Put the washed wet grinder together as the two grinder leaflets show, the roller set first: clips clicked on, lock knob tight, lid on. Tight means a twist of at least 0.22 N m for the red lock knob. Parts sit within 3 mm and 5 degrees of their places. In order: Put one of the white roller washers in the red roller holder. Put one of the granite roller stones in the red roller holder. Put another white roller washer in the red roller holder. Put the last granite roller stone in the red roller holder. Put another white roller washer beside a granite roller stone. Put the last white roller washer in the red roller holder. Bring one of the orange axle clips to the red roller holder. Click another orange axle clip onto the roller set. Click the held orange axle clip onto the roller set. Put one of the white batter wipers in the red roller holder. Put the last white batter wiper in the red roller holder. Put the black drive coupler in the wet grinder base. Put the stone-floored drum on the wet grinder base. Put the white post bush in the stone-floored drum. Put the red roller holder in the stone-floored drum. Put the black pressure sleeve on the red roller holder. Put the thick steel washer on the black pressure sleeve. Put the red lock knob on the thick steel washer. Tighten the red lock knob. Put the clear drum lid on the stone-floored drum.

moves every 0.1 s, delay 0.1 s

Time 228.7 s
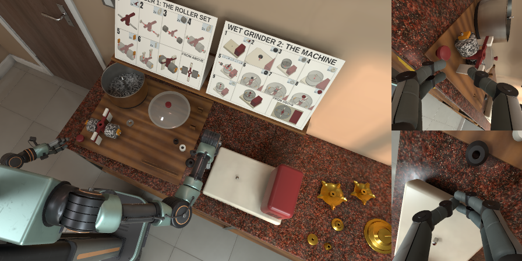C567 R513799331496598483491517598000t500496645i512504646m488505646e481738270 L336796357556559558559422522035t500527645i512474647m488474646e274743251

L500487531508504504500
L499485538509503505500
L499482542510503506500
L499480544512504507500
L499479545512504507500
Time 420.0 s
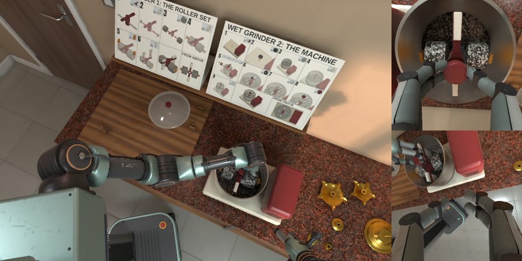C567 R575730251495590544578531446025t500478645i512520647m488521647e503692201 L550766315500600500412500547031t500524645i512477646m488474646e472709300

L499499501500554499500t500477491i500517494m500518494
L499499501500553499500t500479492i500516495m500517495
L500499501501555500500t500477491i500517494m500518494
L500499501501554500500t500479492i500516495m500517495
L500499500500554500500
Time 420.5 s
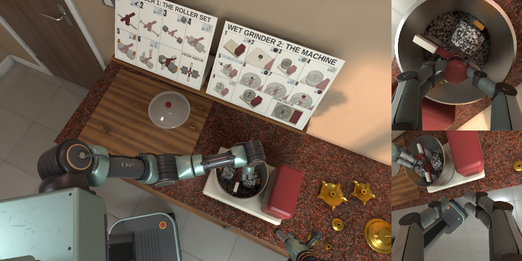C567 R575730251495590544578531446025t500478645i512520647m488521647e503692201 L550766316500600500494500600031t500524645i512477646m488474646e472709301

L500499500500553500500
L500499500501553500500
L500499499501554500500
L500499499500541500500
L499499499500517500500
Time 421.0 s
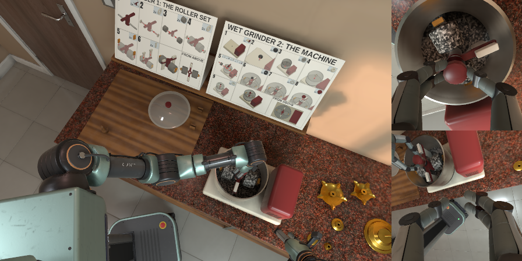C567 R576730251495590544578531446025t500478645i512520647m488521647e503692201 L551766316500600500582500558031t500524645i512477646m488474646e472709301

Lt500476490i500518493m500520494
Lt500479492i500516494m500517495
L499499499500500500500t500480493i500515495
Lt500490497i500507498m500508498
Lt500501500i500500501m500500501
Lt500501500i500499500m500498500
Lt500502500i500497500m500497500
Lt500503500i500496500m500496500
